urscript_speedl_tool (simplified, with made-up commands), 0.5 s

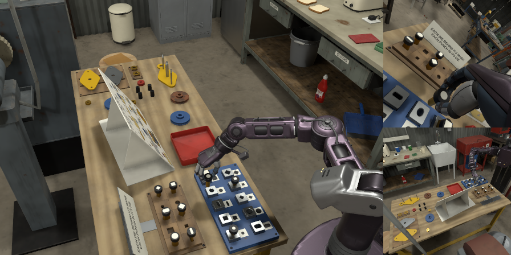R 61 908 815, -1 100 1, -95 0 -32, 22, tips 13 21 104, 20 57 105, 5 55 105, -8 34 48, -18 35 43. Base. Camera 1843, 0 65 76, 100 -1 0

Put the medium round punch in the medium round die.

speedl(in_tool([-0.001, -0.025, 0.044, 0.00, 0.00, 0.00]), a=5)
rq_move(232)
set_thumb([0.000, 0.000, 0.000])
set_index([0.000, 0.000, 0.000])
set_middle([0.000, 0.000, 0.000])
set_ring([0.000, 0.000, 0.000])
set_little([0.000, 0.000, 0.000])
set_base([0.000, 0.000, 0.000])
